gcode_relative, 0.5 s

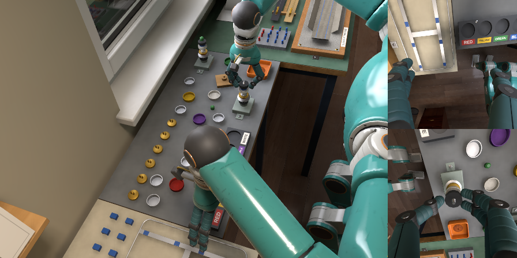R 470 8 114, 0 0 -100, 100 6 0, 27, tips 0 -22 146, 12 22 147, -12 22 147. L 331 459 175, 0 0 -100, 0 -100 0, 126, tips 0 75 145, 12 -74 147, -12 -74 147. Base. Camera 154 717 834, 39 -51 -77, -86 -50 -11

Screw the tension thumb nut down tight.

T1 G91 G1 X1.0 Y-1.2 Z0.0 A0.0 B0.0 C59.4 S28.3
